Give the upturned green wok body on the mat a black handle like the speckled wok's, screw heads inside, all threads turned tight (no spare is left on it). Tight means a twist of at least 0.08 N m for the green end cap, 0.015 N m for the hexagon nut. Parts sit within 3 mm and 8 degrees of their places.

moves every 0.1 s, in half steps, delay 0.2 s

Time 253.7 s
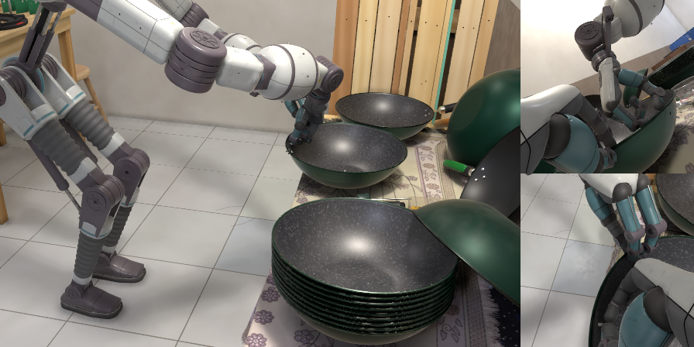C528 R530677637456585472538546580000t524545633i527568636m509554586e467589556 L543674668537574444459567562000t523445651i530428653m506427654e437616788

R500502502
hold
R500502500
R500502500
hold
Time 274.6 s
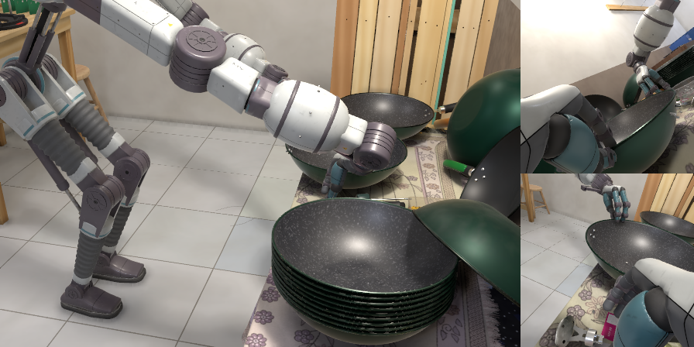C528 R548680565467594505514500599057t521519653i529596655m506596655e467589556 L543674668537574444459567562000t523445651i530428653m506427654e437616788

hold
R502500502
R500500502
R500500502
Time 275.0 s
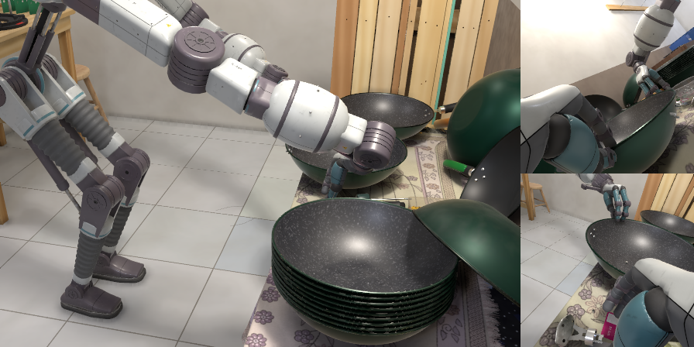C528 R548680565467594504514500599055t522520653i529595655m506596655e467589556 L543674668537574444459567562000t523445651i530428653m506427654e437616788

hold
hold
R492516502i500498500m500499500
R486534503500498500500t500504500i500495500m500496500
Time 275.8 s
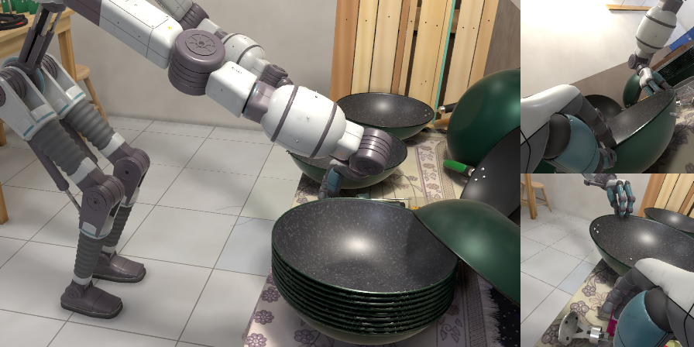C528 R545687565467594504513500599047t522524653i529590655m506592655e467592560 L543674668537574444459567562000t523445651i530428653m506427654e437616788

R492522500t500501500i501500500m500499500e509502527
Ri500499500m500499500e507496513
R502500500t500502500i500499500
Rt500501500i500501500m500499500e500500500
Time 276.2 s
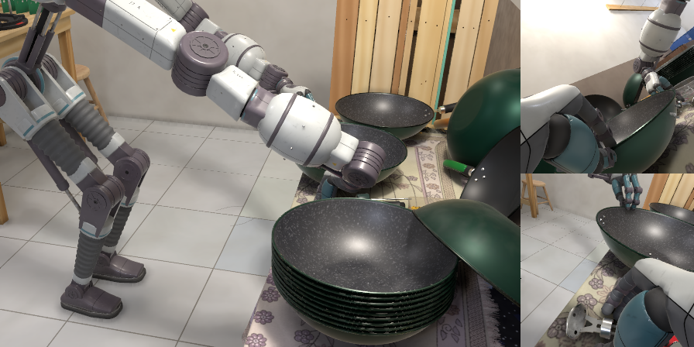C528 R543693566467594504512500599043t521526653i530588655m506590654e469593565 L543674668537574444459567562000t523446651i530428653m506427654e437616788

Ri500501500
hold
Rt500501500i500498500m500499500
Rt500505500i500494500m500496500
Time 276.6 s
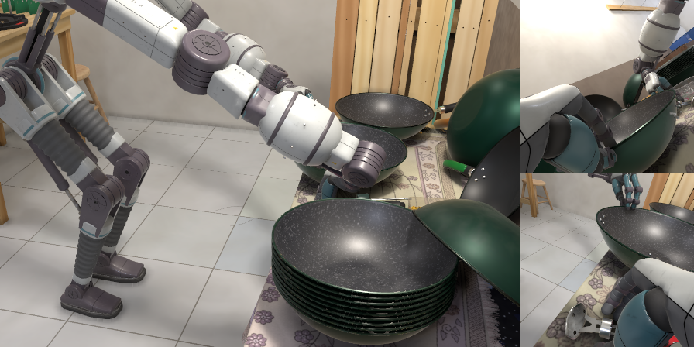C528 R543693566467594504512500599042t522527653i530589655m506589654e469593565 L543674668537574444459567562000t523445651i530428653m506427654e437616788

hold
Rt500504500i500494500m500496500
Rt500504500i500494500m500496500
Ri500494500m500496500
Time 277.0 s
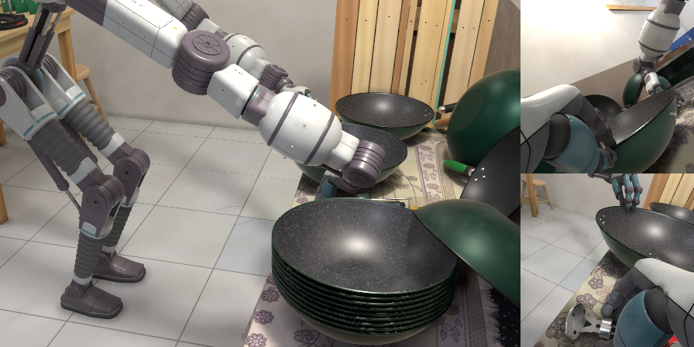C528 R543693566467594504512500599034t522531653i530584655m506586654e469593565 L543674668537574444459567562000t523445651i530428653m506427654e437616788

Rt500504500i500494500m500496500
Rt500504500i500494500m500496500
Rt500499500i500499499m500496500
Ri500500499m500496500
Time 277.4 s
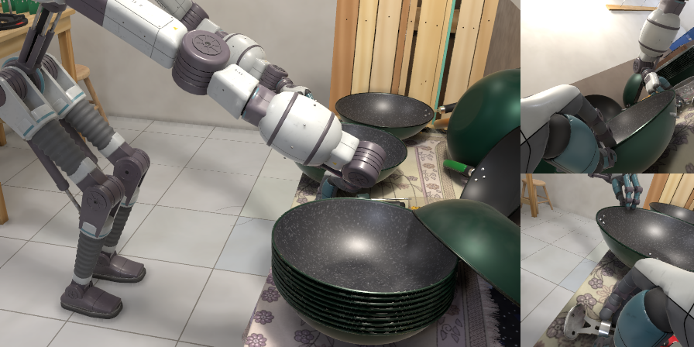C528 R543693566467594504512500599026t522534653i530578655m506581654e469593565 L543674668537574444459567562000t523445651i530428653m506427654e437616788

Rm500496500
Rm500496500
Rm500496500
Rm500496500
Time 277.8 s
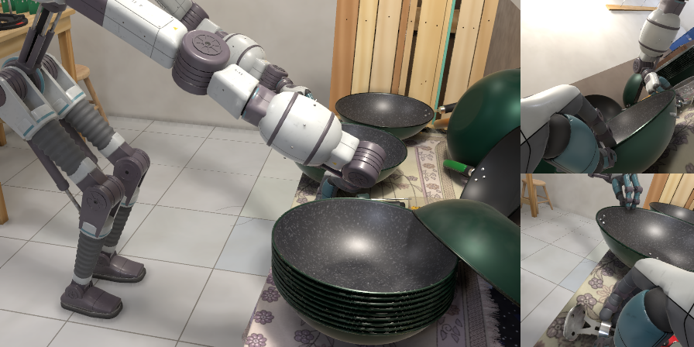C528 R543693566467594504512500599024t522532653i530578654m506576654e469593565 L543674668537574444459567562000t523445651i530428653m506427654e437616788

Rm500495500
Rt500507499i500497500m500500499
Rt501514497i500493498m500498498
Rt500511498m500500499
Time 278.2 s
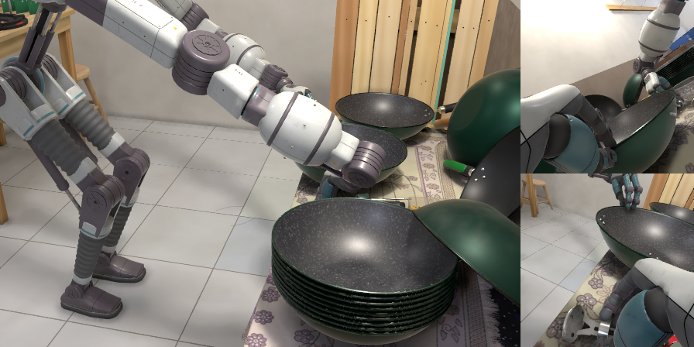C528 R543693566467594504512500599022t522532653i530578654m506572654e469593565 L543674668537574444459567562000t523445651i530428653m506427654e437616788

Rt501510498i500493498m500497499
Rt501510498i500492498
Rt501511498m500496499
Ri499491498
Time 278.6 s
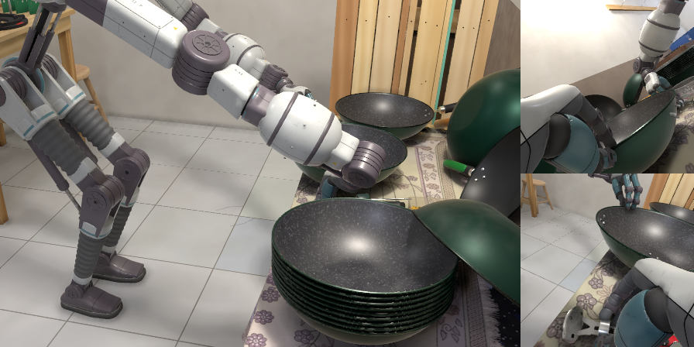C528 R543693566467594504512500599019t521535653i530577654m506573654e469593565 L543674668537574444459567562000t523445651i530428653m506427654e437616788

Rt501512497i499491497
hold
Rt501513497
R500500498i500491497e504498507
Ri500490497m500496498e507498513
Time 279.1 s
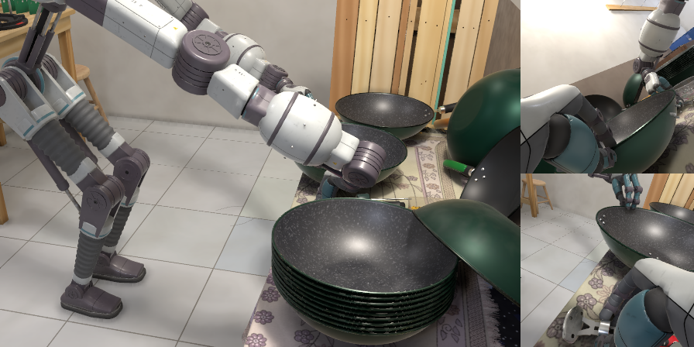C528 R543693566467594504512500599018t521536653i530577654m506572654e469593565 L543674668537574444459567562000t523445651i530428653m506427654e437616788

Rt502514496
hold
hold
R502486500i500489497
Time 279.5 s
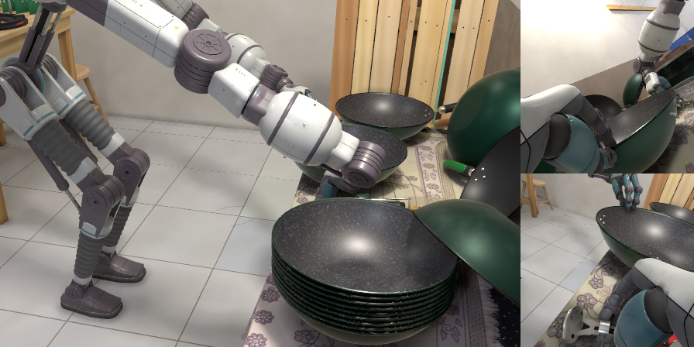C528 R543693566467594504512500599018t521536653i530577654m506572654e469592566 L543674668537574444459567562000t523445651i530428653m506427654e437616788

R500470500t502515496
R497460496t502515496i499488496 Lt503483492m500506497
R498454500
R500452502
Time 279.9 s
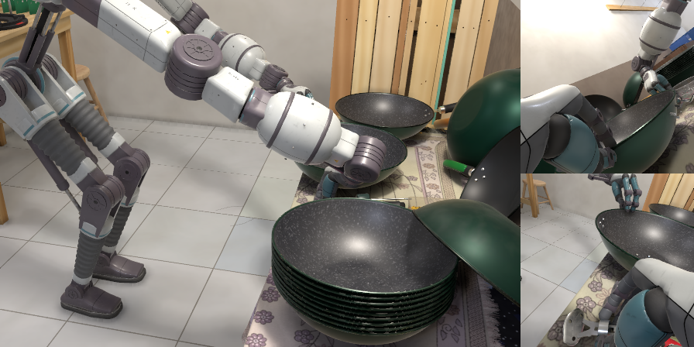C528 R543688565467594503512501599017t521536653i530577655m506571653e463593553 L543674668537574444459567562000t523446651i530428653m506427654e437616788

R500454502e484484458
R500466500e491484473
hold
hold
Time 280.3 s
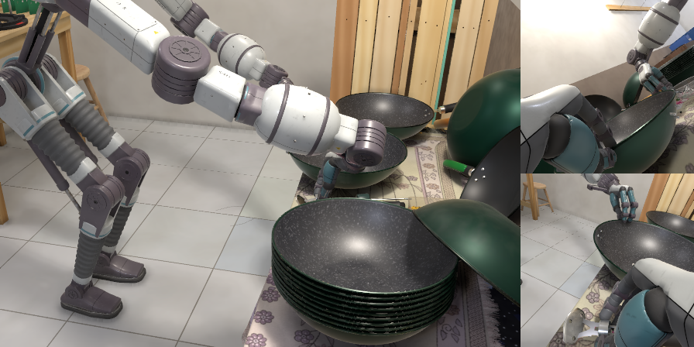C528 R543679566467594503512501599017t521536653i530577655m506571653e459591544 L543674668537574444459567562000t523446651i530429653m506427653e437616788

hold
Lt503484494i499513495
Lt501492497i499506498m500503499
Lt500501500i501500500m500500501
Li500499500m500499500
hold
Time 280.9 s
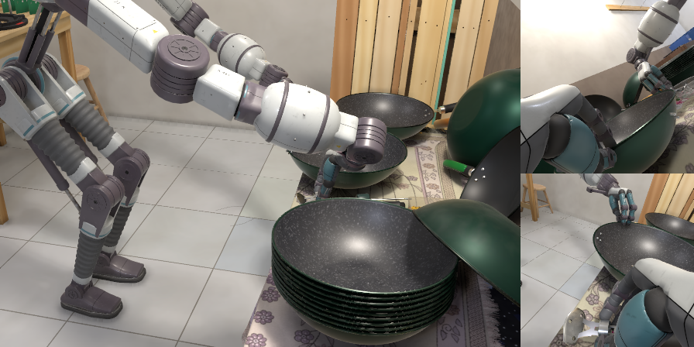C528 R543678566467594504512500599017t521536653i530577655m506571653e459591544 L543674668537574444459567562002t523448651i530426654m506425654e437616788

Lt500501500i500499500m500499499
Li500499500m500498500
Lt500507500i500495500m500494500
Lt499517501i500490500m500491500
Lt499519502i500487501m500488501
Lt499518502i500486501m500488501
Lt500515501i500487501m500488501
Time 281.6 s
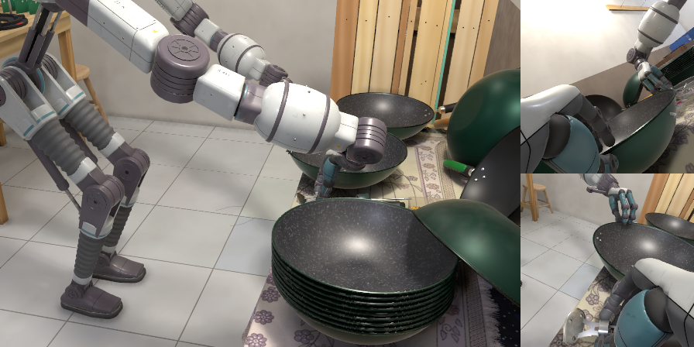C528 R543678566467594504512500599017t521536653i530577655m506571653e459591544 L543674668537574444459567562024t522461652i530417654m506417654e437616788

Lm500492500
Lt500506500i500496500m500497500
Lt500503500i500501500
Lm500501500
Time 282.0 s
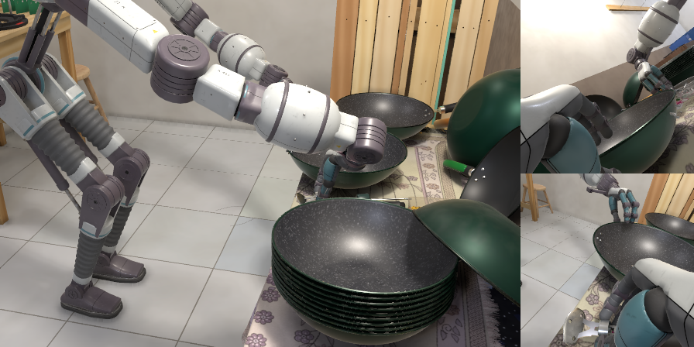C528 R543678566467594504512500599017t521536653i530577655m506571653e459591544 L543674668537574444459567562050t522476653i530406655m506406655e437616788

Lm500501500
Rt503515496m500498500
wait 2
R484500511500500490500 L490484510t500502500i500499500m500498500
R468500525498500482500 L482466522500500502500t500506500i500495500m500495500
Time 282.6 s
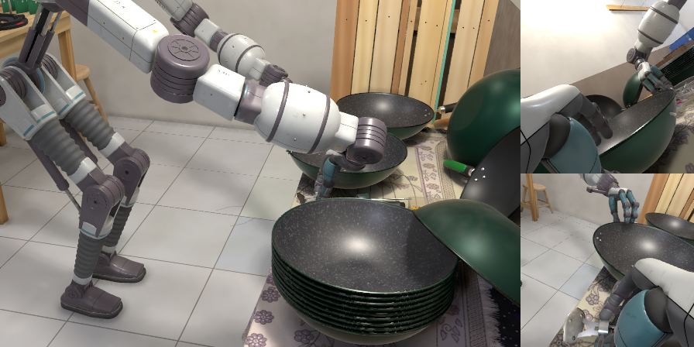C528 R543678566467594504512500599017t521536653i529577655m505571654e459591544 L543674668537574444459567562050t522477653i530407655m506407655e437616788

R457498529500500478500 L476458525501498504500t500509500i500492500m500492500
R453498538500500471500 L477468507500494512500t500511500i500489500m500490500
R444502544500500467500e397514414 L481484485498488523500t500511500i500489500m500489500
R438502547501502465500e396510421 L482490473500484529500t500512500i500489500m500488500
